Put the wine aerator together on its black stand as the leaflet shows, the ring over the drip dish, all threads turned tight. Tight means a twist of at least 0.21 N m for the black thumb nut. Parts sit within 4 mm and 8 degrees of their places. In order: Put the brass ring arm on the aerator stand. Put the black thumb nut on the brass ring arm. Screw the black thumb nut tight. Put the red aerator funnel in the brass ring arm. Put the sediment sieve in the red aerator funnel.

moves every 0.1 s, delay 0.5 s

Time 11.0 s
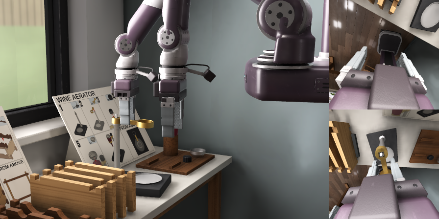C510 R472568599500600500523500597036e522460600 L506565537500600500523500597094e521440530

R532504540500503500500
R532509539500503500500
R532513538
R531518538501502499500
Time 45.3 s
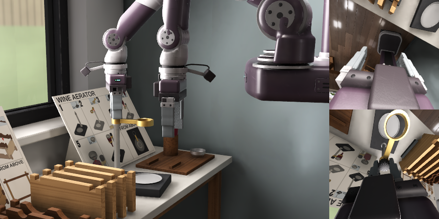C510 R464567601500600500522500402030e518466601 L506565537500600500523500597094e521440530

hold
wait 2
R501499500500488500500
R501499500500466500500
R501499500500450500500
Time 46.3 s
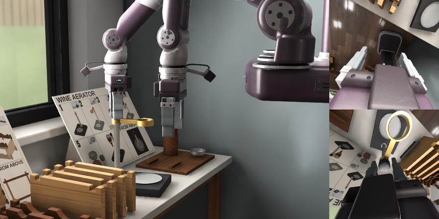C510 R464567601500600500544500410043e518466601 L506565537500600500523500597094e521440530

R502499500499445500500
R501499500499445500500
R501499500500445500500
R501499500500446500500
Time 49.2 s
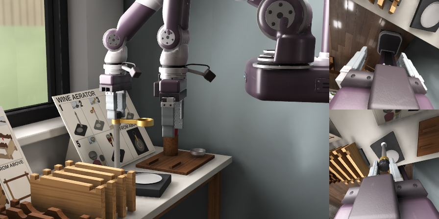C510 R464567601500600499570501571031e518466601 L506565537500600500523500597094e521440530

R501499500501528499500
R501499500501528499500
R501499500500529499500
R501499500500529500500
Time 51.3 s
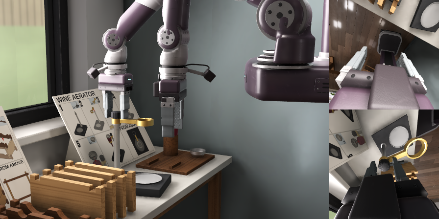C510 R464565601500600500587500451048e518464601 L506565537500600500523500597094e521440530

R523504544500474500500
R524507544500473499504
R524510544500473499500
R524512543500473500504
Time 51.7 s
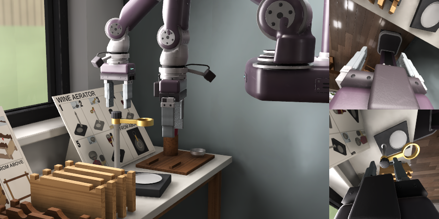C510 R467559607500600500594500465053e522458606 L506565537500600500523500597094e521440530

R523512543500473500500
R523513543501472500503
R523514543501473500500
R523515543501473500504
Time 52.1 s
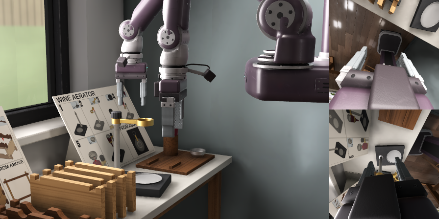C510 R478562628500600500600500508061e526456617 L506565537500600500523500597094e521440530

R523516543500473500500
R522516542500473500504
R522516542501473500500
R522516541501474500503
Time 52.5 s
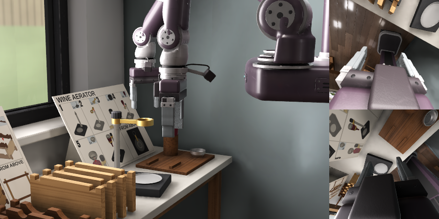C510 R487568645500600500590501543068e529458629 L506565537500600500523500597094e521440530

R521516538501475500500
R518515534501480500500
R515512529501489500500
R510508519501495500500
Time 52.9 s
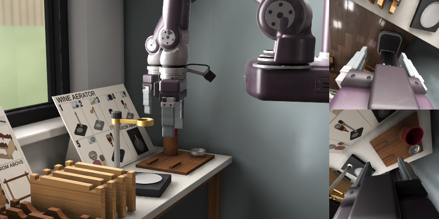C510 R496575664500600499565501576076e533464641 L506565537500600500523500597094e521440530

R505503508
hold
hold
hold
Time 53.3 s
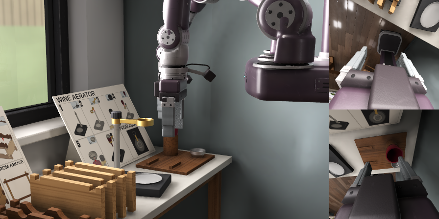C510 R505582680500600499538501593079e537471651 L506565537500600500523500597094e521440530

hold
hold
R500498498
hold
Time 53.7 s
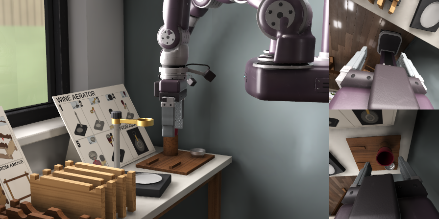C510 R507583684500600500535500594079e538473652 L506565537500600500523500597094e521440530

hold
hold
R501507501500503500500
R501515503500505500500
R501519502500504500500
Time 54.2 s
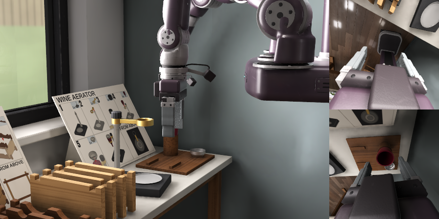C510 R506583683500600500535500594079e538472652 L506565537500600500523500597094e521440530

R501518501
R501515500501501501500
R501511499
R501506498
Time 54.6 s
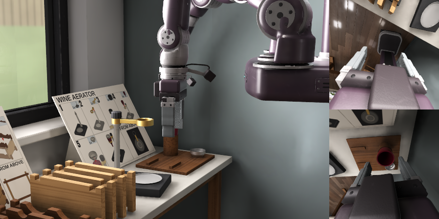C510 R506586684500600500538500593079e537476653 L506565537500600500523500597094e521440530

hold
hold
R501499499500500500460
R501499499500500500460
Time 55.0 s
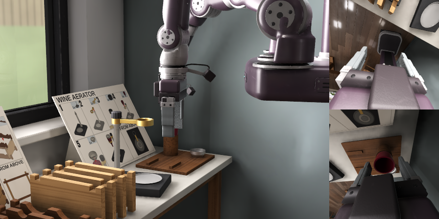C510 R506593685500600500541500591079e536482654 L506565537500600500523500597094e521440530

R500499499500500500460
R500498499500500500490
R501498499500500500490
R501498499500500500490
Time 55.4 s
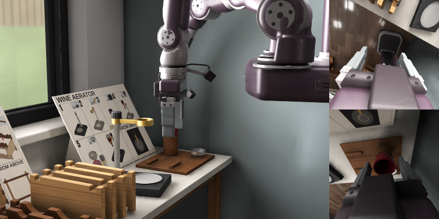C510 R506595684500600500541500591079e536482654 L506565537500600500523500597094e521440530

hold
hold
hold
hold
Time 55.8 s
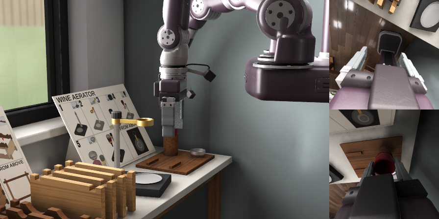C510 R506595684500600500541500591056e536482654 L506565537500600500523500597094e521440530

R501484499
R500468499
R500459499
R501459498
R500464493
R498469486
R495469475
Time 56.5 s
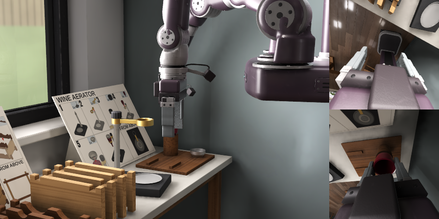C510 R506588685500600500541500591056e537477654 L506565537500600500523500597094e521440530

R492466464
R491466457
R491468455
R491470454
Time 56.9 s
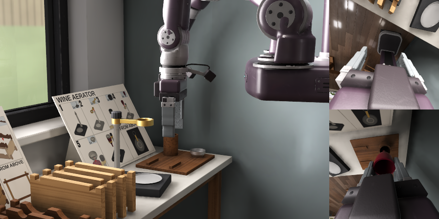C510 R506573682500600500541500591056e539464649 L506565537500600500523500597094e521440530

R491471453
R491473452
R490475451
R490477451
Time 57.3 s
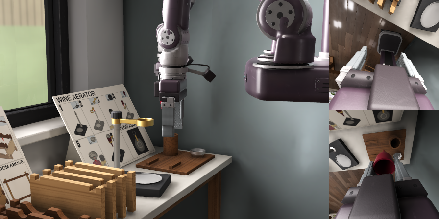C510 R501558663500600501541500591056e540451637 L506565537500600500523500597094e521440530

R490479450500500500500
R489481449
R489484448
R489488447
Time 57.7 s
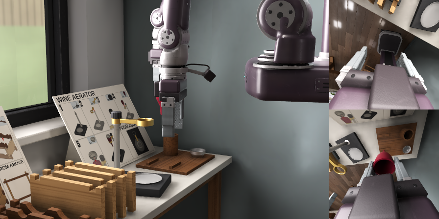C510 R497548645500600500541500591056e541441624 L506565537500600500523500597094e521440530

R489492447
R490498450
R491503455
R493506464
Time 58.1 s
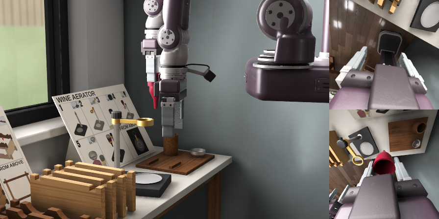C510 R492541624500600501541499591056e542436612 L506565537500600500523500597094e521440530

R495507473
R498504485
hold
hold
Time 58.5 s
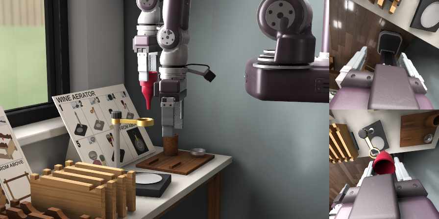C510 R488540602500600501541499591056e540437602 L506565537500600500523500597094e521440530

hold
hold
hold
R501499500
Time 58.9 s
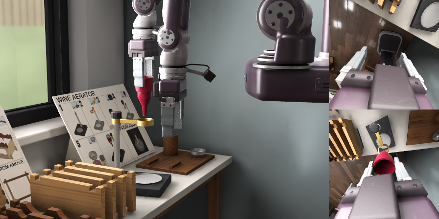C510 R486542595500600500541500591056e538439598 L506565537500600500523500597094e521440530

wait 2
R502509501
R502520501
R501528501
R501531500500500500500
R502527500
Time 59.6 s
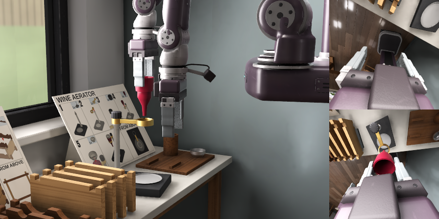C510 R486542595500600500541500591056e538439598 L506565537500600500523500597094e521440530

R502521500
R501515500
R502512500
R502511501
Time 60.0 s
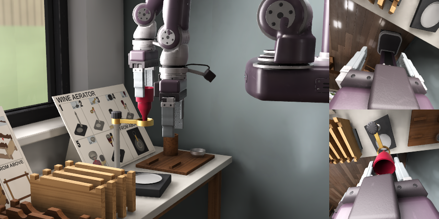C510 R486553596500600500541500591056e533445598 L506565537500600500523500597094e521440530

R501510501
R501505501
hold
hold
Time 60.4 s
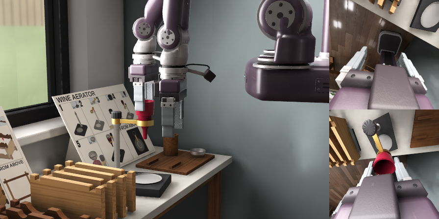C510 R486561595500600500541500591056e530450598 L506565537500600500523500597094e521440530

hold
R501501501501500500520
hold
hold
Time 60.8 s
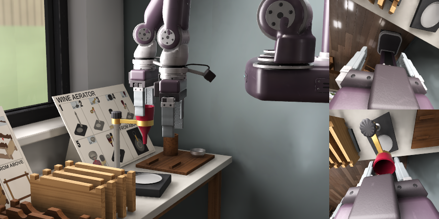C510 R486563595500600500541500591056e529451598 L506565537500600500523500597094e521440530

hold
R502492499
R502480499
R503474503
R506474510
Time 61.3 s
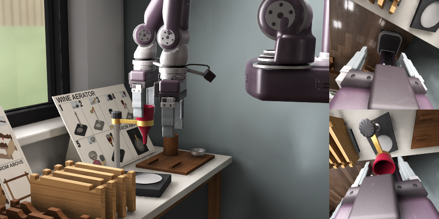C510 R486564596500600500541500591076e528452598 L506565537500600500523500597094e521440530

R512480521500501500500
R519489534500502499500
R524498543500502499500
R527506546500502500500
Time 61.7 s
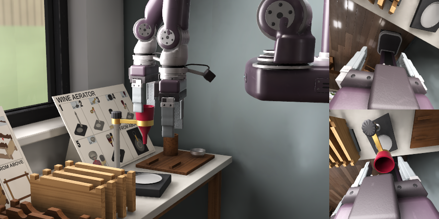C510 R486557596500600500541500591076e531447598 L506565537500600500523500597094e521440530

R527511546500502500500
R526515545500502499500
R525518544501502499500
R525521543501502500500
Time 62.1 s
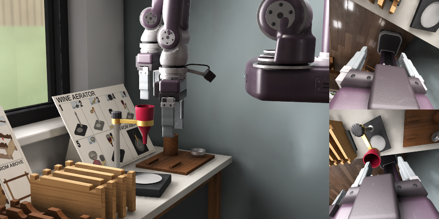C510 R493552609500600500543500590076e537441606 L506565537500600500523500597094e521440530

R525523542501502500500
R525526541501502500500
R523528540501502500500
R522530539501502500500
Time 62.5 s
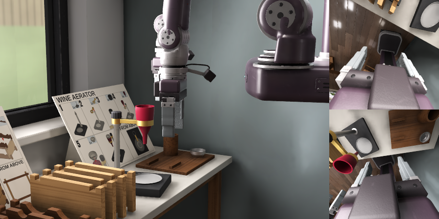C510 R504559629500600499545501589076e540443618 L506565537500600500523500597094e521440530

R522532537501502500500
R521534535501502500500
R520536534502502500500
R520538532502502500500
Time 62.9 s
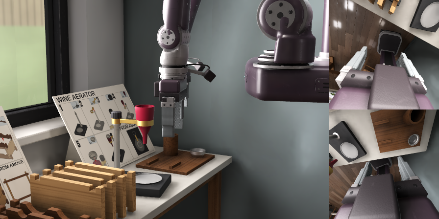C510 R514570647500600499548501588076e540450631 L506565537500600500523500597094e521440530

R518539529501502500500
R516539527
R514536523501501500500
R512530517
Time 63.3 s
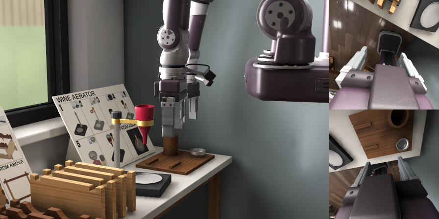C510 R523585663500600499550501586076e542463645 L506565537500600500523500597094e521440530

R508520511
R503509505
hold
hold
